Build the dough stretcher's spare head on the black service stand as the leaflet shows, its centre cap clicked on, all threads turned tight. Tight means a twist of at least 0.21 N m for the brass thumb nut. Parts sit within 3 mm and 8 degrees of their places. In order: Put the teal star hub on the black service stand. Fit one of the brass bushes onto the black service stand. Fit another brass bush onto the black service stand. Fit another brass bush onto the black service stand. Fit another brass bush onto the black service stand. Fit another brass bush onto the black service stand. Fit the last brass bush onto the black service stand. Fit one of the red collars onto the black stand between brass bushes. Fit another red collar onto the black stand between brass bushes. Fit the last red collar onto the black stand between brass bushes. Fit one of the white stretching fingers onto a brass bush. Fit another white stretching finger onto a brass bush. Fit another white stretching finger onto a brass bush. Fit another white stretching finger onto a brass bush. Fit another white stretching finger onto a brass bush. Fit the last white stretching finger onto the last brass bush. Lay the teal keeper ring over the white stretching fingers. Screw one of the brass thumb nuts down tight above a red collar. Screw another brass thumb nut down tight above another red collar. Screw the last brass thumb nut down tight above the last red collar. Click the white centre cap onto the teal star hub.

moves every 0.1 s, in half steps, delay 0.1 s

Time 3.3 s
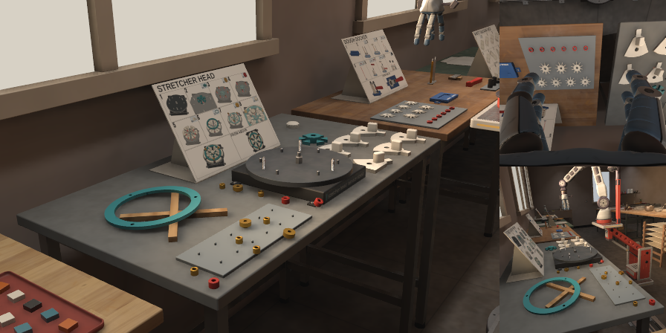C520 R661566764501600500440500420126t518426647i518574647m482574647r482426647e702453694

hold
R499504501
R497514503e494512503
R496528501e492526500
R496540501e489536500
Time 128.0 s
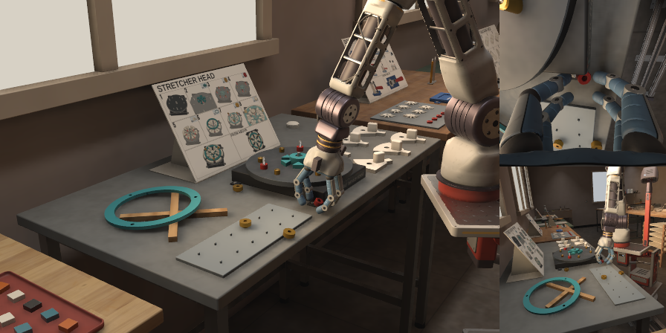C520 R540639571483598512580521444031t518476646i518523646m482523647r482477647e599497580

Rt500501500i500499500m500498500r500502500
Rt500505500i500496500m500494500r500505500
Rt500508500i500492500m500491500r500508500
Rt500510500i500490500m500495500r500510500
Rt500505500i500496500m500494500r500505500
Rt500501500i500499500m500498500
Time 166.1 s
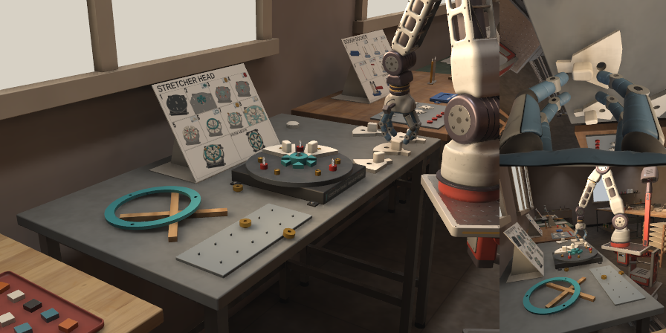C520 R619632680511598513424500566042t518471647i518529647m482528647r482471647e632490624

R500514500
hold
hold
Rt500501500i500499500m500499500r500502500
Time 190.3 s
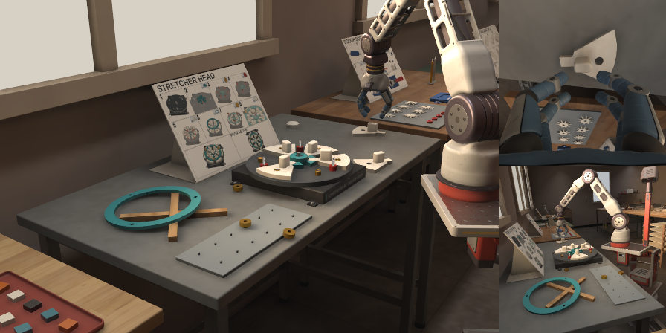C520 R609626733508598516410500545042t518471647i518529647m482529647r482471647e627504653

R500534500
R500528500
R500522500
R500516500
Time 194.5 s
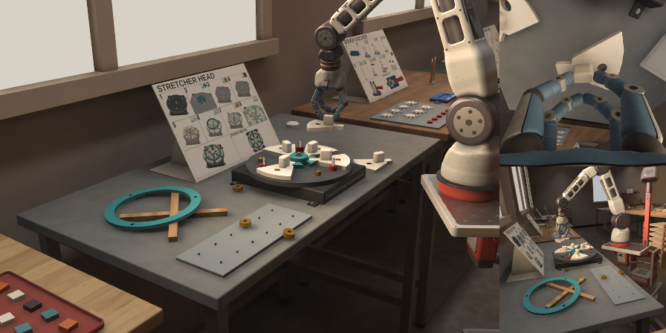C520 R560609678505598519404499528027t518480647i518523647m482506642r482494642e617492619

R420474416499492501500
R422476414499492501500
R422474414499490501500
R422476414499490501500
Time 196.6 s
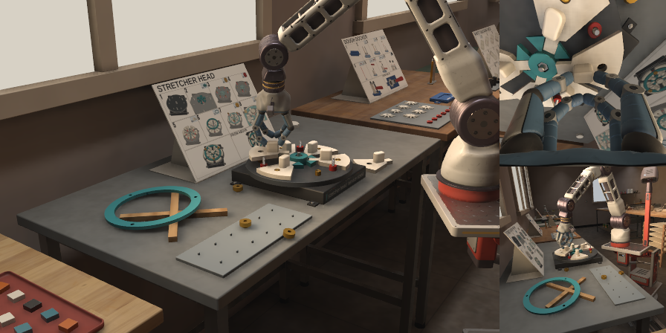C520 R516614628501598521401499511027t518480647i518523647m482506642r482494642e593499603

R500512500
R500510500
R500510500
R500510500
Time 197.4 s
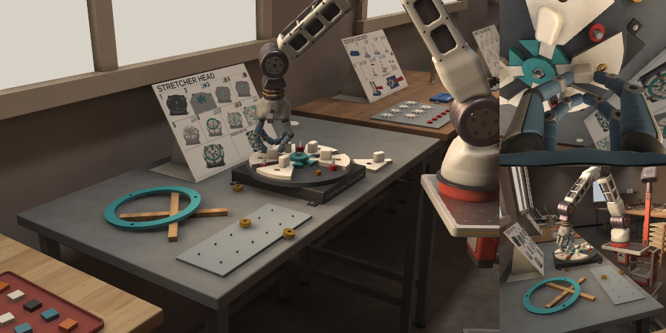C520 R516619628501598521401498511027t518480647i518523647m482506642r482494642e591501603

R500502500
R500500500
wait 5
Rt500512496i500482494m500494497r500506497
Rt500503499i500495499m500499499r500501499
Rt500499500i500501500m500501500r500499500
hold
Rt500499500m500501500r500499500
Ri500501500r500499500
Rt500497500i500503500m500503500r500497500
Rt500493499i500507499m500513502r500487502
Rt500494500i500505500m500516504r500484504
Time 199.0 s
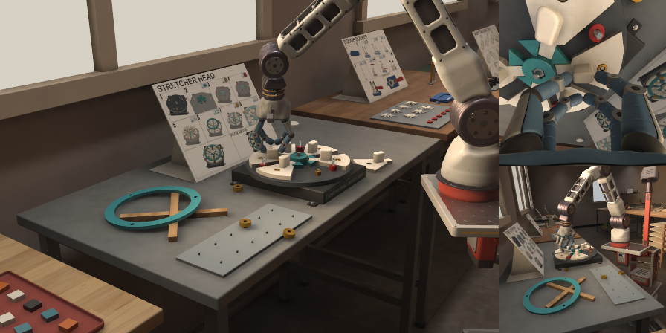C520 R516619628501598521401498511035t518476647i518527647m482509642r482491642e591501603

Rt500498500i500502500m500514504r500486504
R500494500i500499500m500508502r500491502
R503478500i500497500m500504501
R517462503501506501500
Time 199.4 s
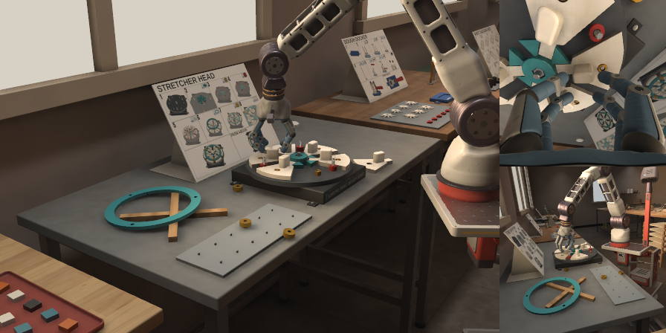C520 R516619628501598521401498511043t518472647i518530647m482525646r482475646e591500603

R548462509499524501500m500502500
R575472513497544500500t500499500i500501500m500503500r500498500
R583488516499560499500i500501500
R582500518499568499500
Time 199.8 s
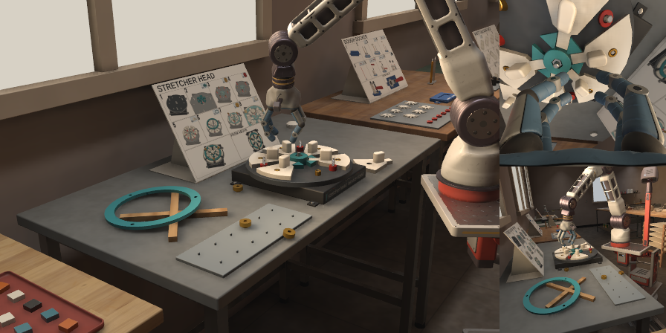C520 R528611630505598520406498534041t518472647i518528647m482528646r482473646e603495603

R578506516499572499500
R571506515499572499500
R568508515499572499500
R566506513499572501500
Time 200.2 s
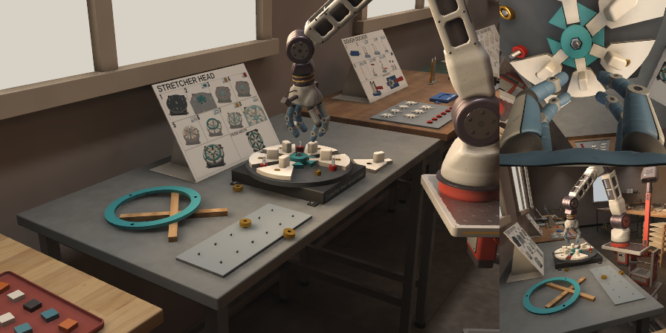C520 R543612634513598515432498574042t518471647i518529647m482529646r482472646e608493605

R564506513499570501500
R564506513497570500500
R564508513497572500500
R564506513500572500500
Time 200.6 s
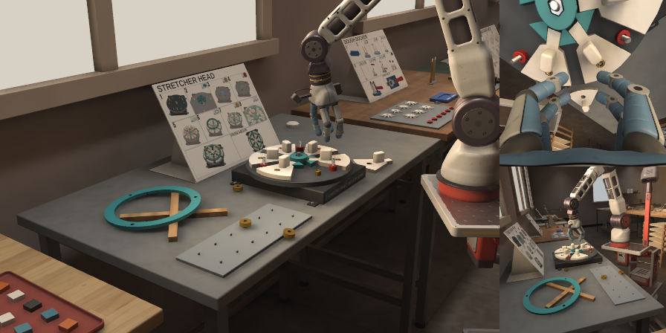C520 R559614637518598503487499599042t518471647i518529647m482529646r482472646e616490607

R565506515500570500500
R566506516500570500500
R568508515499570501500
R572508513499570501500
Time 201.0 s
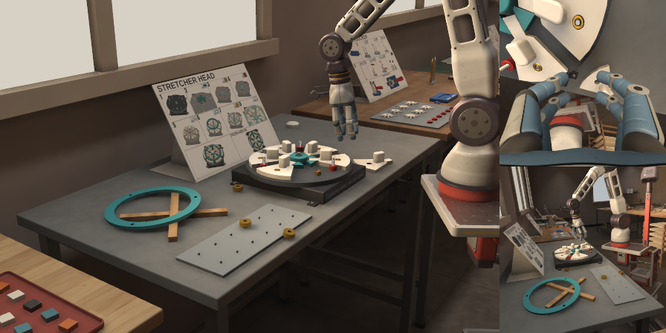C520 R574615640516598493541499591042t518471647i518529647m482529646r482472646e624488608

R578508516500570500500
R578512516500568500500
R572514513500558500500
R561516510501542499500
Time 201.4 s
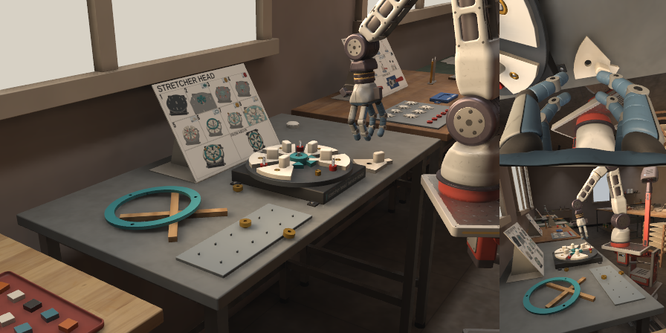C520 R590617643509598485581501559042t518471647i518529647m482529646r482472646e633487607

R538520507501524499500
R520518506501512499500
R507510501
hold
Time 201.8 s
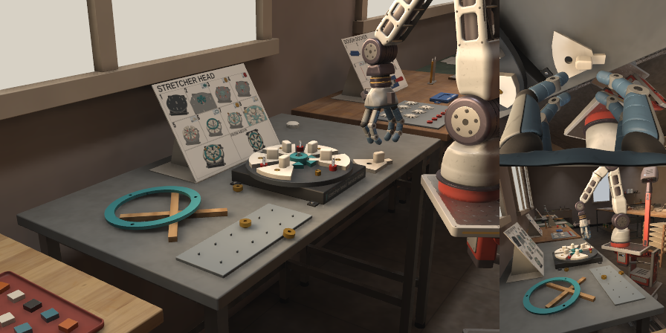C520 R598621645507599485590500544042t518471647i518529647m482529646r482472646e634487608

R500500500
hold
R500504500
R500516500
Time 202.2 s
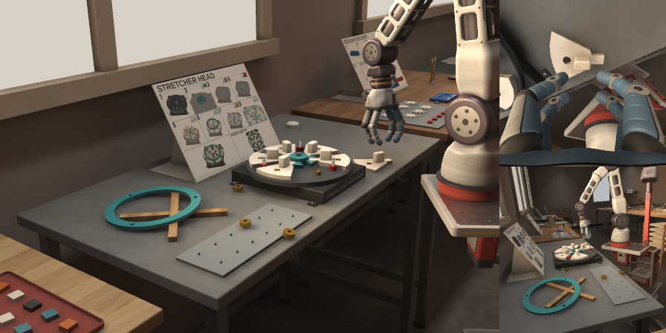C520 R598621645508599485590500544042t518471647i518529647m482529646r482472646e633487608

R500526500
R500534500
R500538500
R500534500
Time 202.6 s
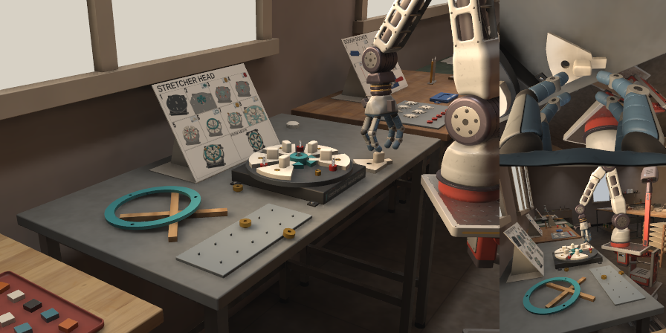C520 R598629645508599485590500544042t518471647i518529647m482529646r482472646e628489614

R501526501
R501520501
R500514500
hold
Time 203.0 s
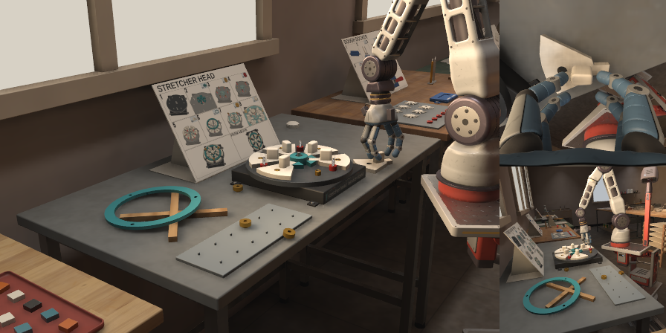C520 R598633645508599485590500544042t518471647i518529647m482529646r482472646e625490618

hold
Rt500501500i500499500
Rt500504500i500495500m500496500r500503500
Rt500508500i500492500m500493500r500507500
Rt500510500i500490500m500490500r500510500
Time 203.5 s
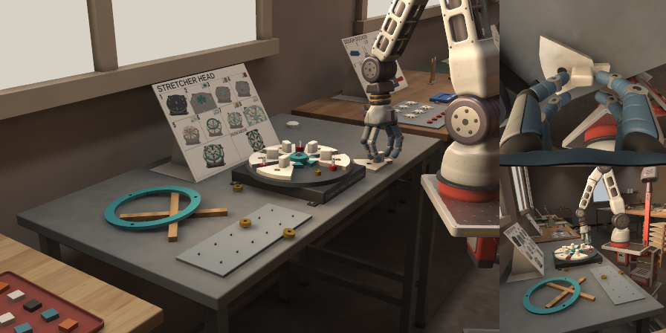C520 R598633645508599485590500544034t518475647i518525647m482526646r482474646e625490618

Rt500502500i500495500m500494500r500510500
Rt500499499i500500499m500495500r500504500
R500502500t500504499i500495499m500498500
Rt500514496i500483494m500487495r500512495
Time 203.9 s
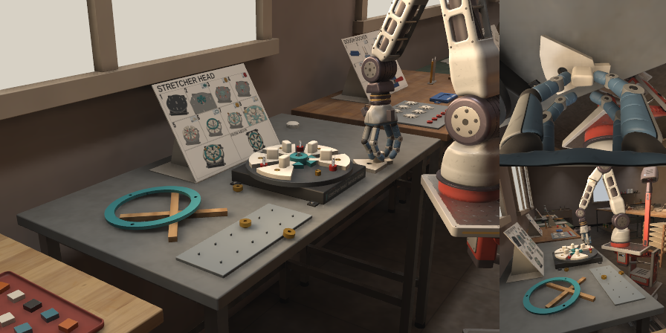C520 R598633645507599485590500544031t518477647i518523647m482518646r482482646e625490618

Rt500522492i500471488m500476489r500524489
Rt500526489i500465484m500473486r500527486
Rt500524490m500483491r500516491
R500496500r500515493
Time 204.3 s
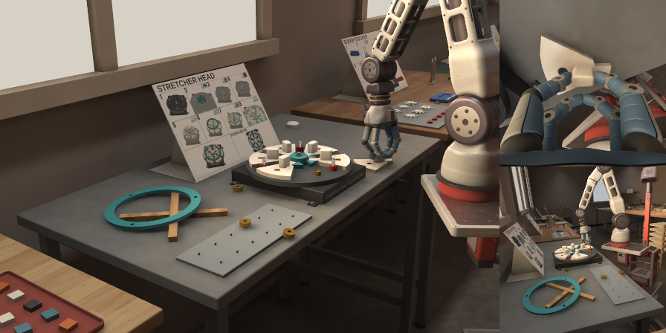C520 R598633645507599485590500544027t518479647i518522647m482506641r482495641e625490618

R500492500i500467485m500486493r500514493
R500484500t500522491i500468486m500487494r500513494
R500478500i500469486r500512494
R500474500i500470487m500488494
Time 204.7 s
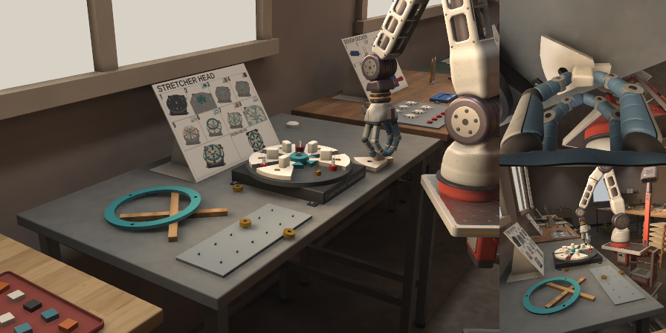C520 R598630645508599485590500544027t518479647i518522647m482506642r482495642e627489615

R500476500t500521492r500511495
R500484500i500471488m500489495
R500494500t500520492r500510495
R500498500m500490495
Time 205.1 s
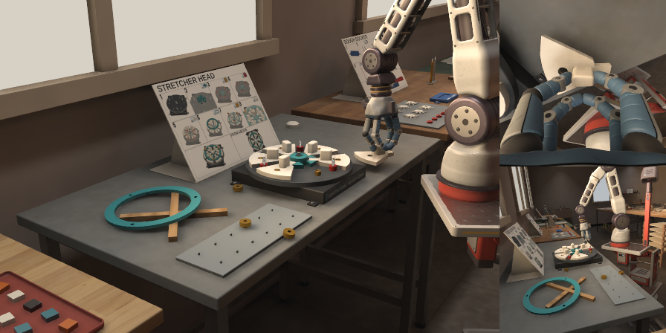C520 R598627645508599485590500544027t518479647i518522647m482506642r482495642e630488612

Ri500472489r500509495
Rt500519493m500491496r500509496
R500486500500498500500i500473490
R500468500500494500500r500508496
R493442496499480501500t500518493
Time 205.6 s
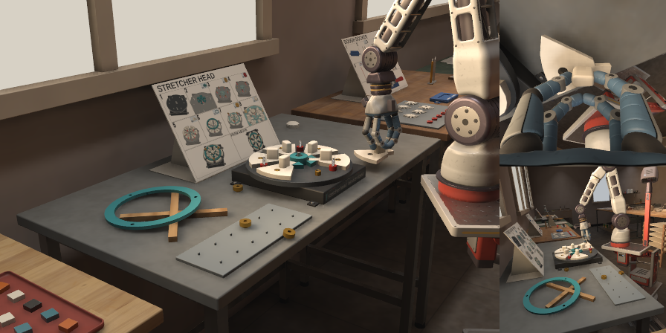C520 R598624645508599485589500546027t518479647i518522647m482506642r482494642e632487610

R483422489499466501500i500474490m500492496
R461420471500452500500
R434436453500442500500i500475490m500493496r500507496
R417460441499436501500t500517494r500507497
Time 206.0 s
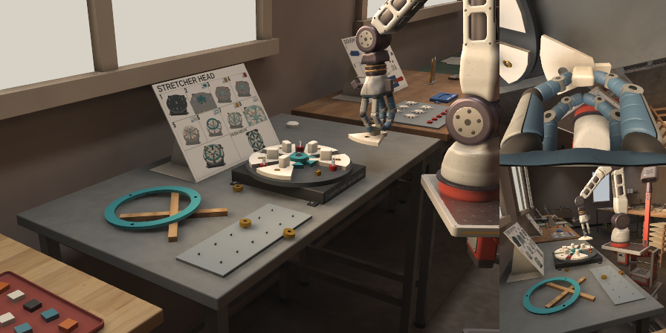C520 R589608639512599489568500573027t518479647i518522647m482506642r482494642e639486599

R410482437499432501500m500493497
R409496435497432500500i500474490
R409500435497432500500
R409502435499432501500i500475490
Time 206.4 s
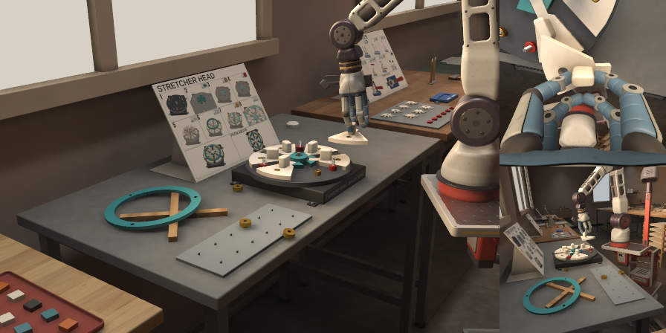C520 R572605627517598495529500596027t518479647i518522647m482506642r482494642e634486600

R407502434499432501500
R410508437499438501500
R416516443499448501500
R434528456499458501500t500517494i500476491m500494497r500506497
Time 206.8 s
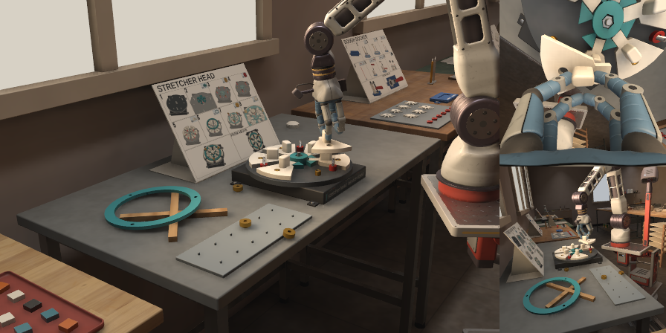C520 R551607611517598504476500597027t518479647i518522647m482506642r482494642e617489599

R456540470499470501500
R478540483499480501500
R492534494499490501500
R500520500499496501500
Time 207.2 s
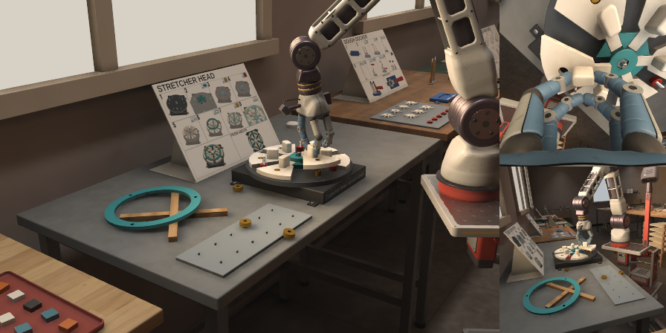C520 R545615607516598506461501592027t518479647i518522647m482506642r482494642e608492598

hold
R500500500
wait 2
R500502500
R499506499
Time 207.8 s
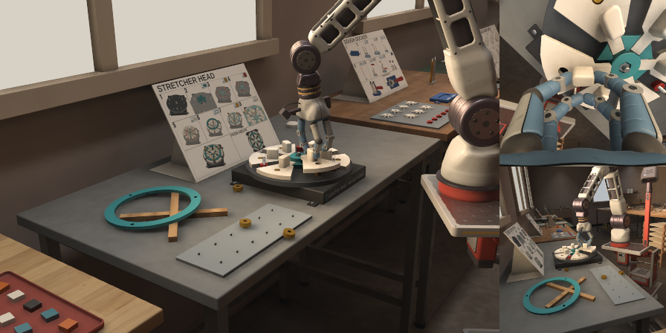C520 R545616607516599506460501592027t518479647i518522647m482506642r482494642e607492598

R499510499
R500510500
R500510500
R500508500
